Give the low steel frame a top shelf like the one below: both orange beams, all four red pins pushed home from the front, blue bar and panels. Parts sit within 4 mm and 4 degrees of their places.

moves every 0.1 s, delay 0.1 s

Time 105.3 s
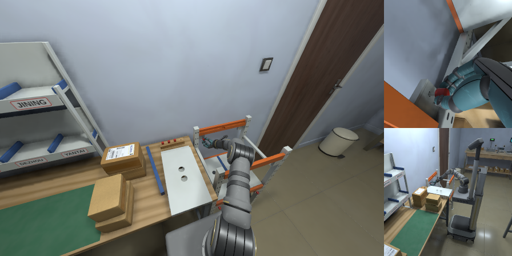C539 R525673429437494577483598493012t514528605i518553606m504552605e548600332

hold
R498499506
R496499511
R495500513
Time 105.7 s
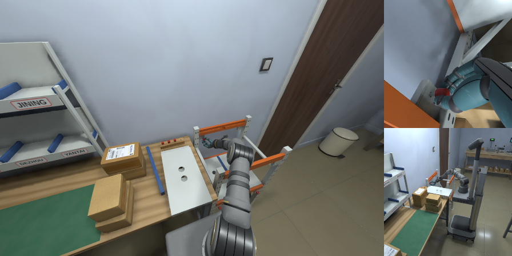C539 R525672430437494577483598494012t514528605i518553606m504552605e547600332

R496500512
R498500507
hold
R499499502
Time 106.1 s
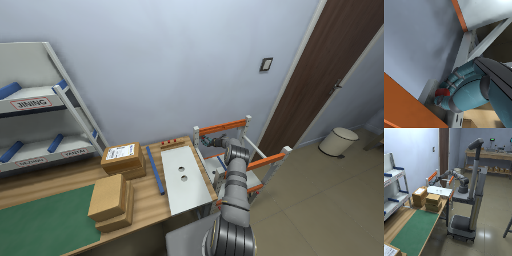C539 R524673433437495577483598493012t513528605i518553605m504552605e545604333

Rt502511497i499493498
Rt502512496i499492498m500496499
Rt502510497i499494498m500497499
R499500500t501503499i500498499m500499499
R500501499t500499500i501500500m500501500
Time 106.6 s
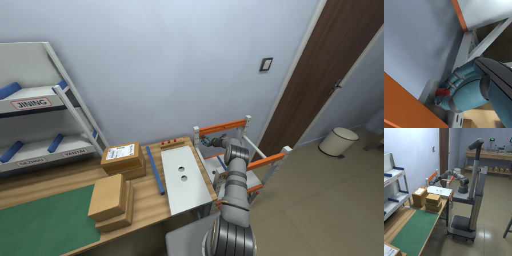C539 R524673433437495577483598493011t513528605i517553605m503552605e545604333

Rt500499500i501501500m500502500
Rt500499500i500502500m500502500
Rt500498500i500503500m500503500
Rt500494500i500506500m500506500
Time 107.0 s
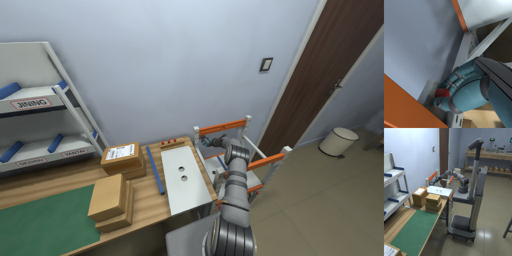C539 R524673433437494577483598494015t513526605i518554605m503554605e546604333

Rt500491499i500507500m500507500
Rt500493499i500504500m500505500
hold
Rt500499500
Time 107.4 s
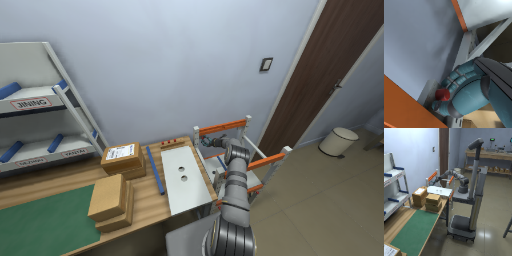C539 R524673433437494577483598493029t513519604i518561605m503560605e546604333

hold
R500499499
R502499493
R505498486
R507498482
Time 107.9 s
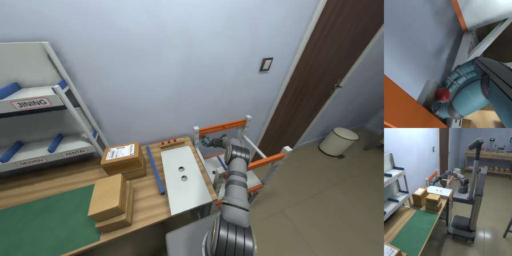C539 R524673432437494577483598493030t513518604i518561605m503561605e546603333

R507498482
R504499488
hold
hold
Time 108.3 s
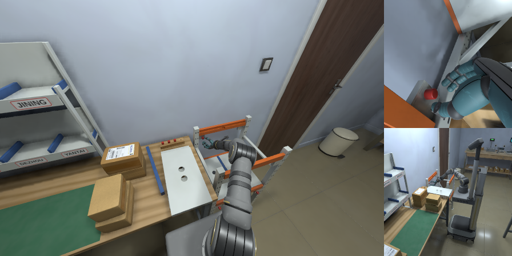C539 R526673427437494577483598494030t513518604i518561605m503561605e549598331

hold
R500497495503497497500
R500493490505494493500
R500487485508490489500
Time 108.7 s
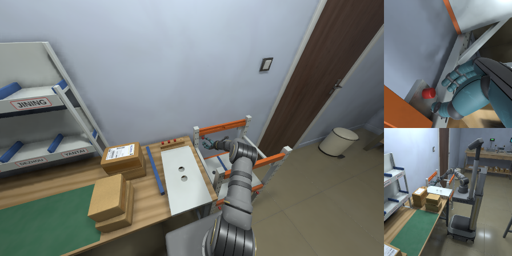C539 R526672425435494576485599495030t513518604i518561605m503561605e549598330

R499483482510488486500e499475491
R495479480512487485500
R491477480513487485500
R487476482513487485500
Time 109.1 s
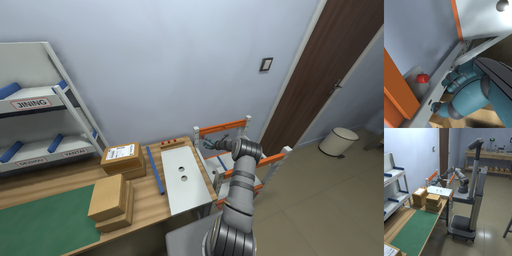C539 R525667419425497566501600506030t513518604i518561605m503561605e549590327

R485477483513487485500
R482478486513487485500
R480479488513487486500
R479481490513486486500
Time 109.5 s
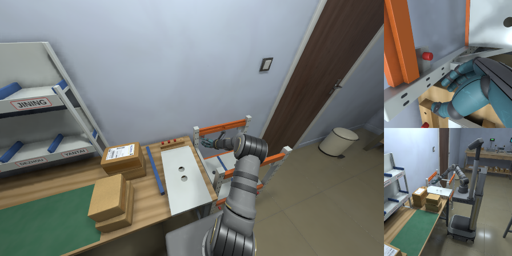C539 R519659413416502554517596522030t513518604i518561605m503561605e548581323

R478482491513486486500
R478484493512486486500
R478486494512486486500
R478489495512485486500
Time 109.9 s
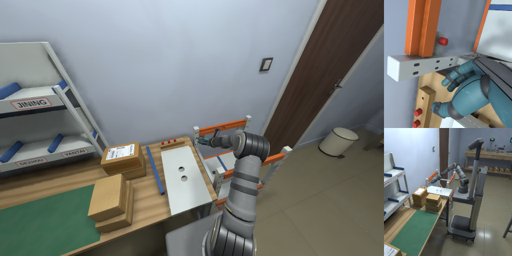C539 R511653410409510541527588540030t513518604i518561605m503561605e546575320

R479491496512485486500
R479492497512485486500
R480492498512485487500
R479493498511484487500
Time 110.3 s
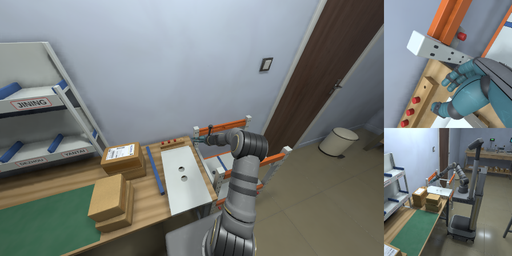C539 R504651408406521527533576557030t513518604i518561605m503561605e543573318

R480494499511484487500
R481496499511484486500
R481496499512484487500
R482497499512484487500
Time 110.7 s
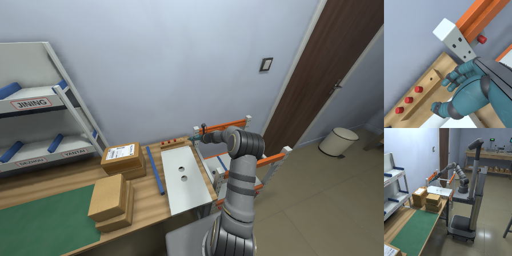C539 R497649407406533512531562572030t513518604i518561605m503561605e540572318

R483497500511484487500
R483498500511485487500
R484499500511485487500
R484499500511484487500
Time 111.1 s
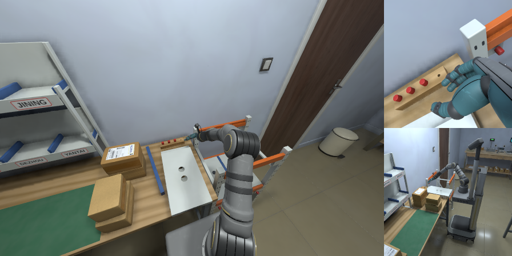C539 R491649406412547500525547585030t513518604i518561605m503561605e537572319

R485500501511484487500
R485500501511484487500
R485500502511484487500
R485500501511484487500
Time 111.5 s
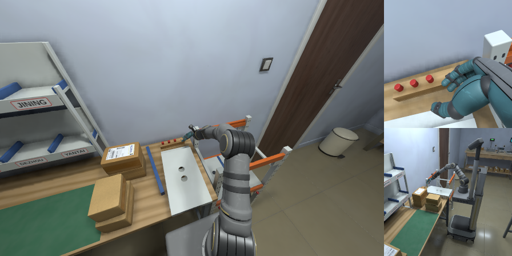C539 R486649406421560491514532594030t513518604i518561605m503561605e535572320

R486501502512484487500
R487502502512484487500
R487501503512484487500
R488501503511484487500
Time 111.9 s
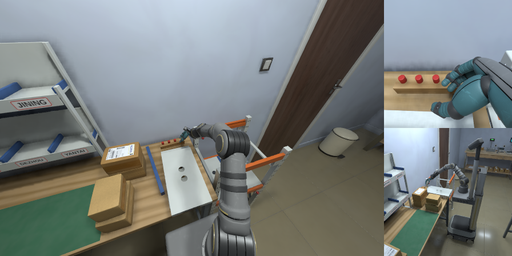C539 R482650407434574487500518598030t513518604i518561605m503561605e532573321

R488501503511485487500
R489502503511485486500
R488501504511484486500
R489501504511484486500
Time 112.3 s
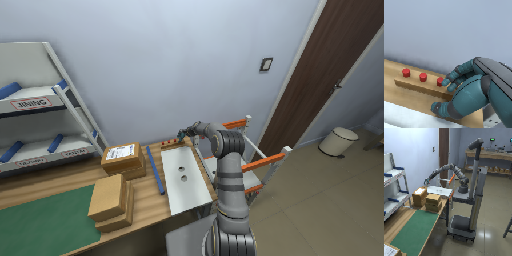C539 R478651408449585486483506598030t513518604i518561605m503561605e528574322

R490501505511484487500
R490501505512485487500
R490501505512484487500
R490501505511484487500
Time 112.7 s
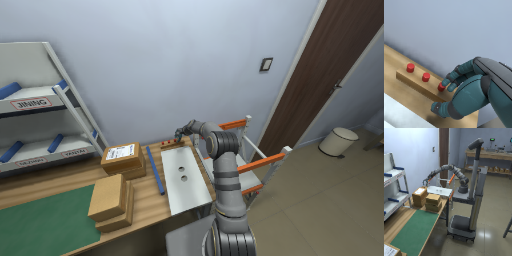C539 R475652410466593490465497594030t513518604i518561605m503561605e524576323

R491502505511484487500
R491501506511485487500
R491500507512485486500
R491500507512485486500
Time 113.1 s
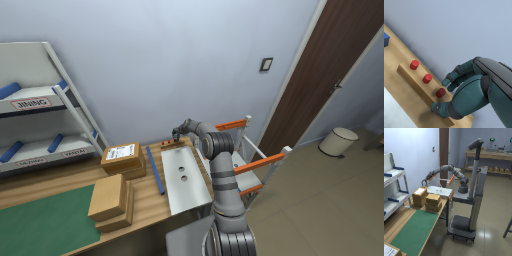C539 R473653412482598498448492585030t513518604i518561605m503561605e521577324

R491500507511485486500
R492500507511485487500
R492499507511485486500
R493499508512485486500
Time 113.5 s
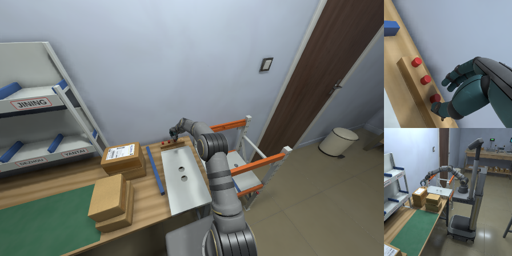C539 R470653415498600509432492573030t513518604i518561605m503561605e517579325

R493499508512485486500
R494499508511485487500
R495499508510486487500
R497499507509488489500
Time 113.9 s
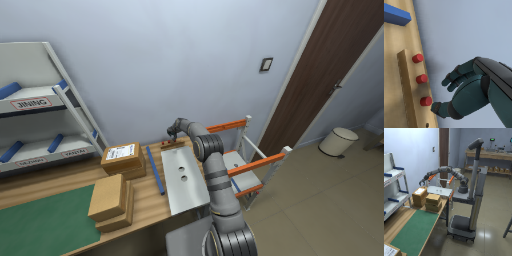C539 R468653418511597523419495558030t513518604i518561605m503561605e514581325

R498499505507491491500
R500499503505494495500
hold
hold
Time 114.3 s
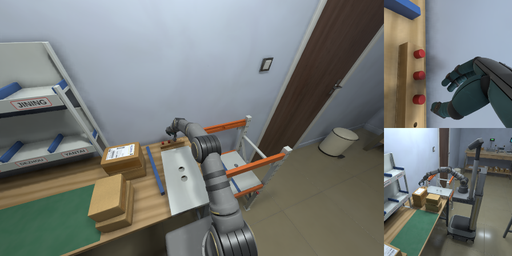C539 R468652420518593532413500549030t513518604i518561605m503561605e512582326

hold
hold
R501511501
R503523503499501499500
R504532504
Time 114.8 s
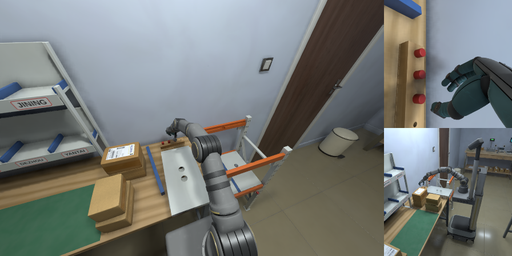C539 R468654420518593533413499549030t513518604i518561605m503561605e513583326

R504531505
R503527504
R503522503
R502514502
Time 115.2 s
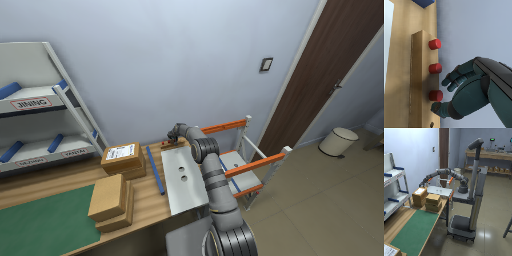C539 R469664421519593532413501550030t513518604i518561605m503561605e512589329

hold
hold
Rt500503500i500497500m500498500
Rt500505500i500495500m500496500
Rt500505500m500496500
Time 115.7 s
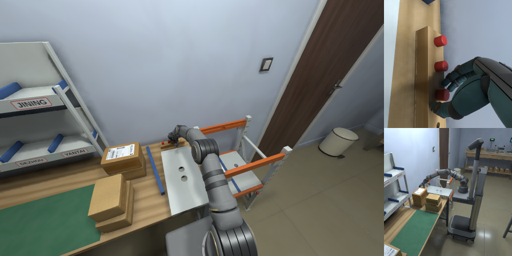C539 R469667422519593532413500550030t513518604i518560605m503561605e512591330

Rt500504500i500495500m500496500
Rt500504500i500494500m500495500
Rt500504500
Rt500504500i500494500m500495500
